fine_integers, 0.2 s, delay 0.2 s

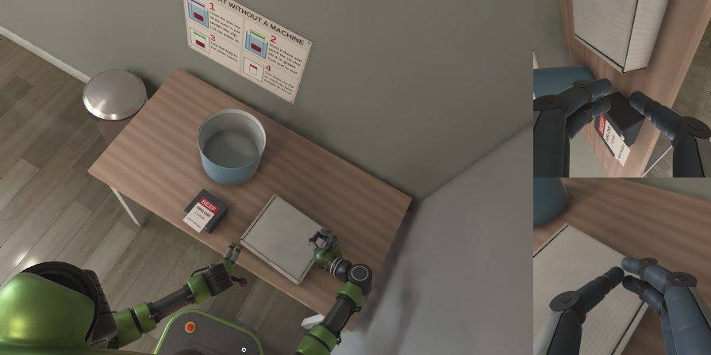R 574 -205 163, 71 31 -63, 40 -92 0, 0, tips 0 -7 146, 12 8 147, -12 7 147. L 411 49 125, 77 -4 -64, -63 8 -77, 18, tips 0 16 143, 12 -19 145, -12 -19 145. Base. Camera 129 -21 1481, 40 4 -92, 35 -93 11
57365,-20474,16295,-26253,-5512,-12607,0,0,-650,14583,1152,800,14659,-1151,675,14716,41072,4909,12521,-16151,17782,-8006,1821,0,1629,14337,1151,-1905,14538,-1151,-1898,14534,0,0,0

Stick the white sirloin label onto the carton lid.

56147,-21645,16724,-25978,-5921,-12654,0,0,151,14294,1151,93,14474,-1152,-74,14430,40724,15242,12242,-16214,15493,-8105,2609,0,2215,14527,1152,-2123,14700,-1151,-2117,14696,6,12,-1
